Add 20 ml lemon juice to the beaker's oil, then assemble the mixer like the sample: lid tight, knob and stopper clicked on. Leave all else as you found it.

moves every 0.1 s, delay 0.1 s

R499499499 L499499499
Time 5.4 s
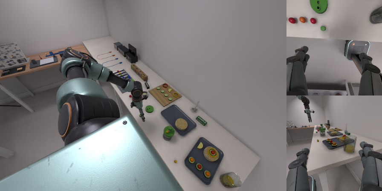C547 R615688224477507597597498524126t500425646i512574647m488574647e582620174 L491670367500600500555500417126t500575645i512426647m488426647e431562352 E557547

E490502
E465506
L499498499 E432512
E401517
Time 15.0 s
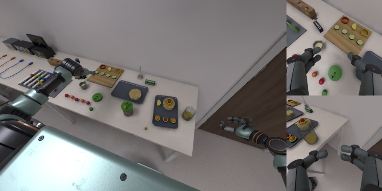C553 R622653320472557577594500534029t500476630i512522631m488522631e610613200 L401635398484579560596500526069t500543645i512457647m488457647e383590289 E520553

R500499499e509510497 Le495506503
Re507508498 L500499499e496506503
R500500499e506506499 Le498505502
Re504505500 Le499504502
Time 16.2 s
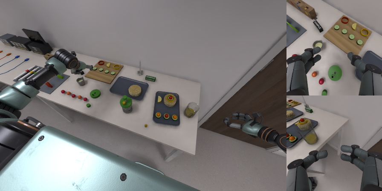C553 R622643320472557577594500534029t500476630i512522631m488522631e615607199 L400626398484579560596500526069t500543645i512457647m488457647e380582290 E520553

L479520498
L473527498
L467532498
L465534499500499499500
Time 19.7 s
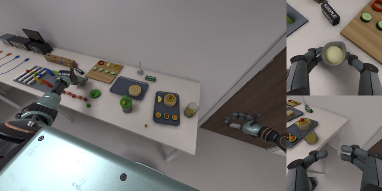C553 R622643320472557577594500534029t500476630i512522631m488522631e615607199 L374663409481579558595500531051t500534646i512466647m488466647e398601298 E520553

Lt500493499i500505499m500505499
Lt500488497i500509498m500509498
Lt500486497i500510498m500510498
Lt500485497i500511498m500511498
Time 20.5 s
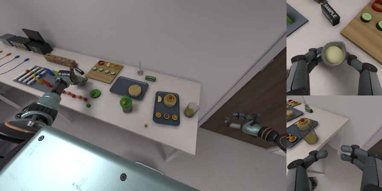C553 R622643320472557577594500534029t500476630i512522631m488522631e615607199 L374663409481579558595500531048t500533646i512467647m488467647e398601298 E520553

L510476499500503500500
L520474499500506500500
L532477499500510500500
L540482499500512500500
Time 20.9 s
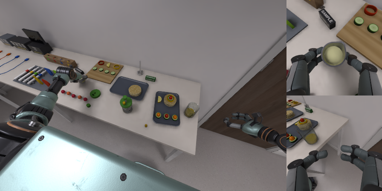C553 R622643320472557577594500534029t500476630i512522631m488522631e615607199 L380655409484579559597500526048t500533646i512467647m488467647e394599295 E520553

L544485499500513500500
L544485499500513500500
L544485499500513500500
L543486499500513500500
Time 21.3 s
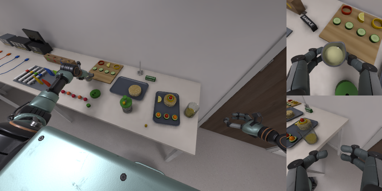C553 R622643320472557577594500534029t500476630i512522631m488522631e615607199 L397649409495579561600501508048t500533646i512467647m488467647e394600294 E520553

L541486500500513499500
L534488499500511499500
L526490499501508500500
L518494499500505500500
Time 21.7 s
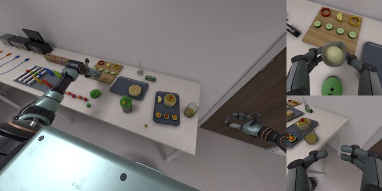C553 R622643320472557577594500534029t500476630i512522631m488522631e615607199 L413644410505579561600500491048t500533646i512467647m488467647e397602295 E520553

L509496499
hold
hold
hold
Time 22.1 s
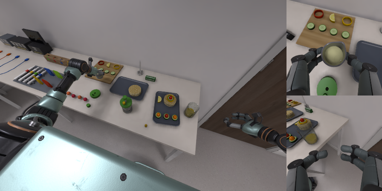C553 R622643320472557577594500534029t500476630i512522631m488522631e615607199 L416643410507579561599501488048t500533646i512467647m488467647e398603296 E520553

B499499497
B494496487
B488493472
B481489456
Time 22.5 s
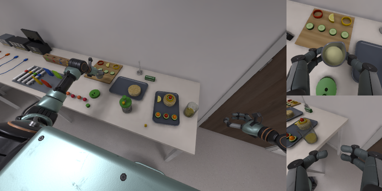C553 R622643319472558577594500534029t500476630i512522631m488522631e615607195 L416644409507579560599500488048t500533646i512467647m488467647e400603295 E520553

B475486443
B471483434
B468481426
B467481423
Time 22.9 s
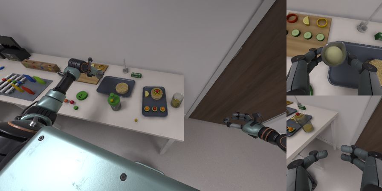C553 R622643320472557577594500534029t500476630i512522631m488522631e615607193 L416643409507579561599500488048t500533646i512467647m488467647e400603296 E520553

B466482423
B467482426
B471484434
B475486442
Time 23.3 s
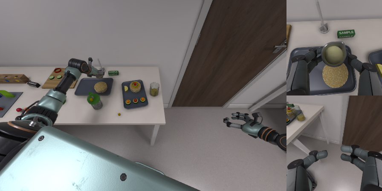C553 R621643320472557577594500534029t500476630i512522631m488522631e614607195 L416643410507579561599501488048t500533646i512467647m488467647e400603297 E520553

B480489453
B487492468
B494496483
hold
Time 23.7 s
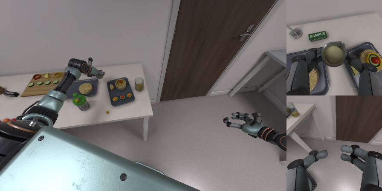C553 R622643320472557577594500534029t500476630i512522631m488522631e614607200 L416643410506579561599501489048t500533646i512467647m488467647e398603297 E520553

hold
hold
hold
hold
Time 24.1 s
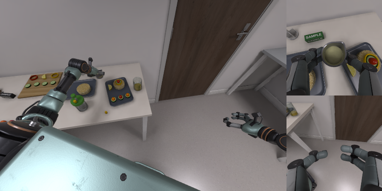C553 R622643320472557577594500534029t500476630i512522631m488522631e615607198 L416644409507579561599500488048t500533646i512467647m488467647e398603295 E520553

hold
hold
hold
hold
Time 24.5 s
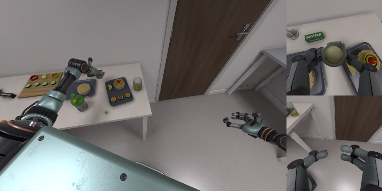C553 R622643320472557577594500534029t500476630i512522631m488522631e615607199 L416643410507579561599500488048t500533646i512467647m488467647e398603296 E520553

hold
R491496498502501500500 L507495497500502500500
R481493497503502501500 L514491495500504500500
R467489495505503501500 L525488493500506500500
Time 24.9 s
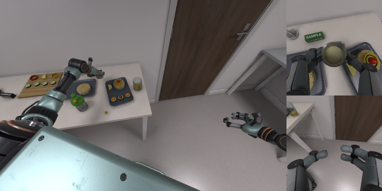C553 R621643320472557578594500534029t500476630i512522631m488522631e614607198 L417643409507579561599500488048t500533646i512467647m488467647e398603296 E520553

R456485494507504502500 L533488491500507500500
R448483494508505502500 L540491490500509500500
R443481494509505503500 L543494489500511500500
R442480494509505503500 L545497488500511499500
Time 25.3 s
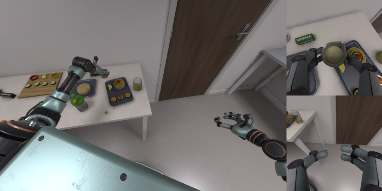C553 R604638319476549583596499528029t500476630i512522631m488522631e610609190 L430639407513579560598501478048t500533646i512467647m488467647e401605296 E520553

R443481494509505503500 L544498488500511499500
R448483494508505502500 L544499487500511500500
R454484495507504502500 L544499487500512500500
R466488496505503501500 L545499486500512499500
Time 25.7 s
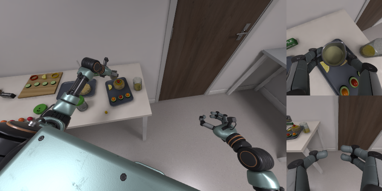C553 R582630317481538591598500521029t500476630i512522631m488522631e586621186 L448639402522579557593500463048t500533646i512467647m488467647e409612296 E520553

R477491497504502501500 L544498486500511499500
R489496498 L540496487500510500500
L534495489500509500500
L527495491500507500500
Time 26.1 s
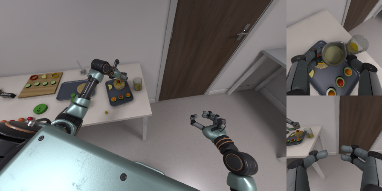C553 R571626316484532593599500517029t500476630i512522631m488522631e563627186 L468638396532579552585500448048t500533646i512467647m488467647e423618296 E520553

L518496494500505500500
L509497496
hold
hold
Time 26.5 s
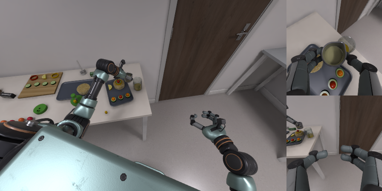C553 R571626316484532593598500517029t500476630i512522631m488522631e563627186 L474637394535579550582500443048t500533646i512467647m488467647e426619296 E520553

hold
hold
L502491500500500501500
L505486500500500503500
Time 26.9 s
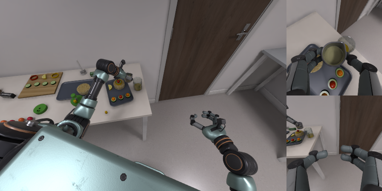C553 R571626316484532593598500517029t500476630i512522631m488522631e563627186 L474637394535579550582500443048t500533646i512467647m488467647e427619296 E520553

L514492501499500508500
L520504500497500512500
L518506500495500516500
L509501499495500518500
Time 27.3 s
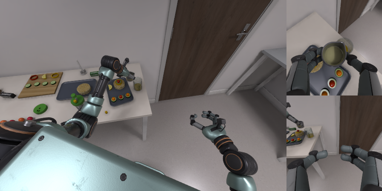C553 R571626316484532593598500517029t500476630i512522631m488522631e563627186 L479636395527583548581507442048t500533646i512467647m488467647e437620299 E520553

L503496498495500518500
L501496498494500518500
L501497499494499518500
L501498500495500518500
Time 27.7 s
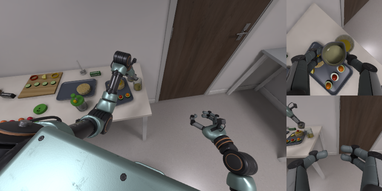C553 R571626316484532593598500517029t500476630i512522631m488522631e563627186 L480636395502591540577524441048t500533646i512467647m488467647e457617304 E520553

L502498499496500515500
L501499499497500512500
L501500499497500511500
L500500499497500510500
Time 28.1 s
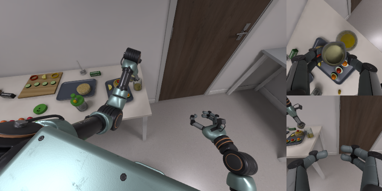C553 R571626316484532593598500517029t500476630i512522631m488522631e563627186 L480636395483592535571536439048t500533646i512467647m488467647e465613305 E520553

L501501500497500509500
L501501500498500509500
L501501499498500508500
L501499499498500507500
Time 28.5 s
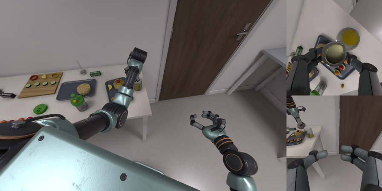C553 R571626316484532593598500517029t500476630i512522631m488522631e563627186 L480637395471590531566542438048t500533646i512467647m488467647e470611306 E520553

L501499499498500507500
L501500500498500507500
L502500500498500507500
L502499500498500507500
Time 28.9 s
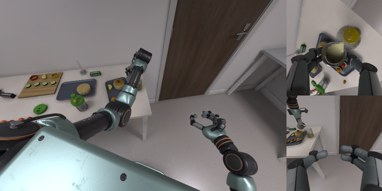C553 R571626316484532593598500517029t500476630i512522631m488522631e563627186 L481638395462588529561547436048t500533646i512467647m488467647e474608308 E520553

L501499499499500506500
L500499499499500505500
hold
hold
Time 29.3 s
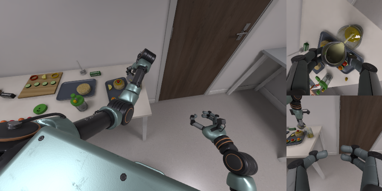C553 R571626316484532593598500517029t500476630i512522631m488522631e563627186 L481638395455585527557550435048t500533646i512467647m488467647e476606308 E520553

hold
hold
hold
hold
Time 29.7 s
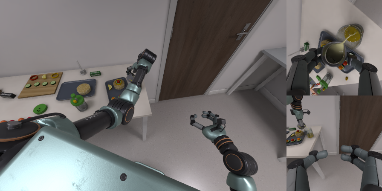C553 R571626316484532593598500517029t500476630i512522631m488522631e563627186 L481638395455585527557550435048t500533646i512467647m488467647e476606308 E520553

hold
hold
hold
hold
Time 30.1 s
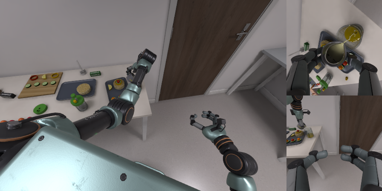C553 R571626316484532593598500517029t500476630i512522631m488522631e563627186 L481638395455585527557550435048t500533646i512467647m488467647e476606308 E520553

hold
hold
hold
hold
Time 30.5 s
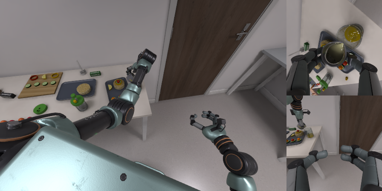C553 R571626316484532593598500517029t500476630i512522631m488522631e563627186 L481638395455585527557550435048t500533646i512467647m488467647e476606308 E520553

hold
hold
hold
hold
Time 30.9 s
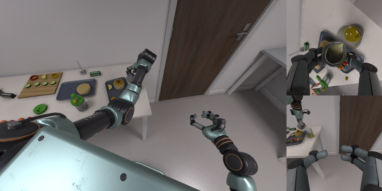C553 R571626316484532593598500517029t500476630i512522631m488522631e563627186 L481638395455585527557550435048t500533646i512467647m488467647e476606308 E520553

hold
hold
hold
L500499499499500502500
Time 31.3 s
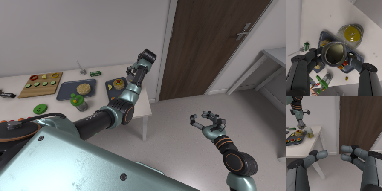C553 R571626316484532593598500517029t500476630i512522631m488522631e563627186 L481638395455585527557550435048t500533646i512467647m488467647e476606308 E520553

L501499499499500504500
L501499499499500505500
L501499500499500505500
L501499500498500506500
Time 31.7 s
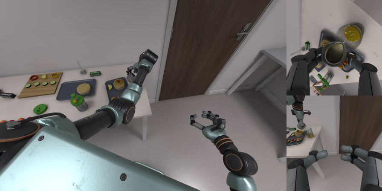C553 R571626316484532593598500517029t500476630i512522631m488522631e563627186 L482638395451583525555552434048t500533646i512467647m488467647e478604309 E520553

L501499499498500505500
L500499499499499505500
L500499499499499504500
hold
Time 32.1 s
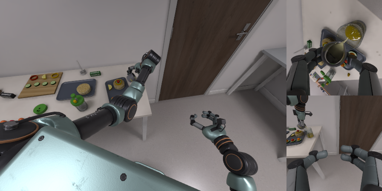C553 R571626316484532593598500517029t500476630i512522631m488522631e563627186 L482638395444580523551555434048t500533646i512467647m488467647e480602311 E520553

hold
hold
hold
hold
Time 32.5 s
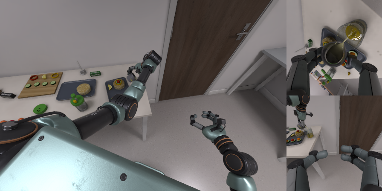C553 R571626316484532593598500517029t500476630i512522631m488522631e563627186 L482638395444579522551555433048t500533646i512467647m488467647e480601311 E520553

hold
hold
hold
hold
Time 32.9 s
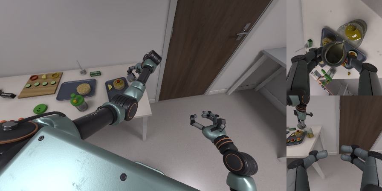C553 R571626316484532593598500517029t500476630i512522631m488522631e563627186 L482638395444579522551555433048t500533646i512467647m488467647e480601311 E520553

hold
hold
hold
hold
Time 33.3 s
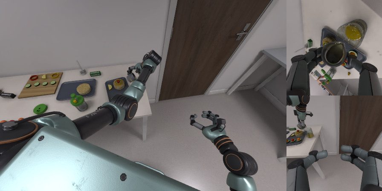C553 R571626316484532593598500517029t500476630i512522631m488522631e563627186 L482638395444579522551555433048t500533646i512467647m488467647e480601311 E520553

hold
hold
hold
hold
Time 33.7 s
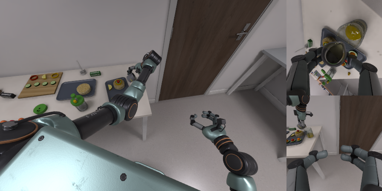C553 R571626316484532593598500517029t500476630i512522631m488522631e563627186 L482638395444579522551555433048t500533646i512467647m488467647e480601311 E520553

hold
R501499504498498499500 L499498499501501498500
R503499510495496499500 L498498498502501495500
R506498517491494498500 L497498498503500492500
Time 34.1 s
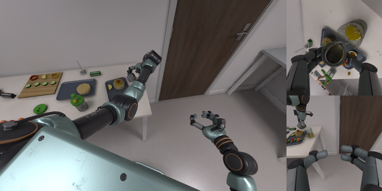C553 R571626317482534592598500519029t500476630i512522631m488522631e566628190 L482638395445580524551554433048t500533646i512467647m488467647e479603310 E520553

R508498522487493497500 L497498498503500489500
R509497524486492496500 L496498499504500487500
R508498522487492496500 L495498499504500486500
R506498517490493497500 L496497498504500485500
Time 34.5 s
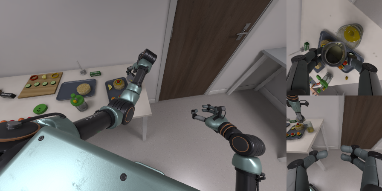C553 R574626326475550583596500529029t500476630i512522631m488522631e574631209 L481638395459587528559549436048t500533646i512467647m488467647e474608307 E520553

R504497511493495498500 L496495497504500485500
R501498504 L497496497505500485500
L497497498505500485500
L497498499505500485500
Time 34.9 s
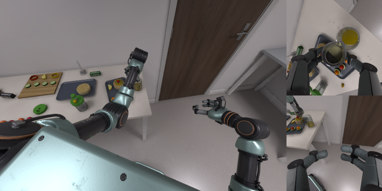C553 R576626330471557577594500535029t500476630i512522631m488522631e576630217 L480637394478592533569539439048t500533646i512467647m488467647e466613305 E520553

R500499499 L498499499504500485500
L498499499504500485500
L498499499504500485500
L498499498505500485500
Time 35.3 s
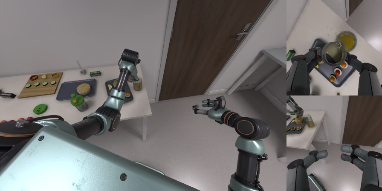C553 R576626330472557577594500535029t500476630i512522631m488522631e577630217 L480637395497592539576527441048t500533646i512467647m488467647e456617303 E520553

L498499498505500486500
L498499499505500485500
L499499499504500485500
L499499499504500486500
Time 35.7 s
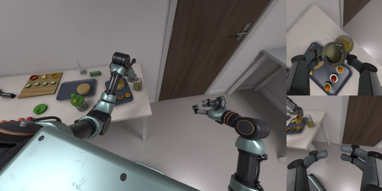C553 R576626330472557577594500535029t500476630i512522631m488522631e577630217 L480637395516588545580515442048t500533646i512467647m488467647e445620300 E520553

L500497499504500487500
L500493499504500488500
L500489498503500489500
L500486499502500493500
